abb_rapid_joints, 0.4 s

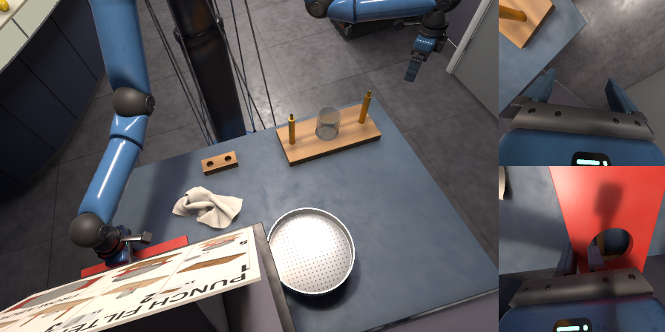R joints 47 22 65 0 -86 62, 410 -571 86, 0 0 -100, 94 -33 0, 24. L joints 30 16 89 0 -105 -12, 470 441 172, 0 0 -100, -31 95 0, 94. Torso joints 845. Base. Camera 840 -360 886, -49 21 -84, 58 80 -13
T_ROB_R: MoveAbsJ [47.3,21.9,64.7,0.3,-86.5,61.9], vmax, fine, tool0;
T_ROB_R: g_MoveTo 24.2;
T_ROB_L: MoveAbsJ [30.1,15.7,89.2,0.1,-104.7,-12.1], vmax, fine, tool0;
T_ROB_L: g_MoveTo 94.0;
Set_torso [845.0];
Set_base [0.0,0.0,0.0];

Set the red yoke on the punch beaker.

T_ROB_R: MoveAbsJ [41.2,11.9,88.2,0.4,-96.5,47.0], vmax, fine, tool0;
T_ROB_R: g_MoveTo 12.4;
T_ROB_L: MoveAbsJ [30.2,15.7,89.1,0.2,-104.7,-12.1], vmax, fine, tool0;
Set_base [0.1,0.1,0.0];
